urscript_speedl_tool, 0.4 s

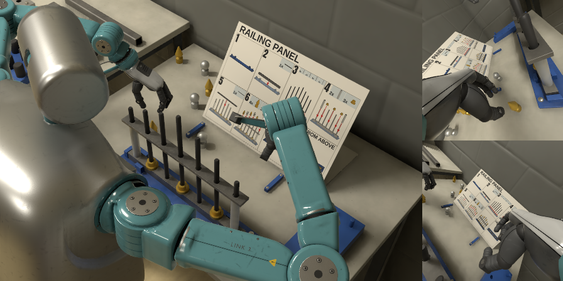R 128 855 797, -16 98 6, 43 1 90, 27, tips 16 18 106, 16 76 108, 6 44 74. L -166 1008 1090, 0 100 0, -98 0 22, 34, tips 15 -22 124, 24 -71 126, 7 -72 125. Base. Camera 1117, 0 73 69, 100 0 0

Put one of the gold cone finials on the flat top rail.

speedl(in_tool([0.000, 0.000, 0.000, 0.00, 0.00, 0.00]), a=5) # right
rq_move(182) # right
set_thumb([0.000, 0.000, 0.000]) # right
set_index([0.000, 0.000, 0.000]) # right
set_middle([0.000, 0.000, 0.000]) # right
speedl(in_tool([0.020, 0.005, 0.037, 0.00, -0.01, 0.03]), a=5) # left
rq_move(164) # left
set_thumb([0.000, 0.000, 0.000]) # left
set_index([0.000, 0.000, 0.000]) # left
set_middle([0.000, 0.000, 0.000]) # left
set_base([0.000, 0.000, 0.000])
